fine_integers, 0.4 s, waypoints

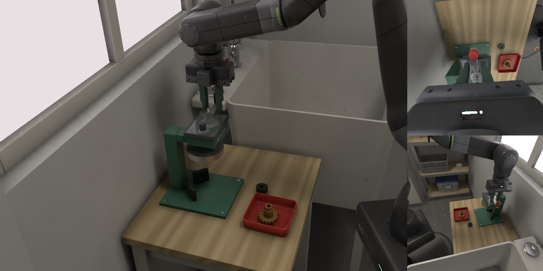R 505 -286 233, 0 0 -100, -91 41 0, 26. Camera 544 700 761, -1 -85 -53, -100 5 -7
50537,-28586,23328,17083,-26329,3,2579

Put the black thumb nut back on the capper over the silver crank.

49463,-27972,27007,18766,-25149,-13,2579
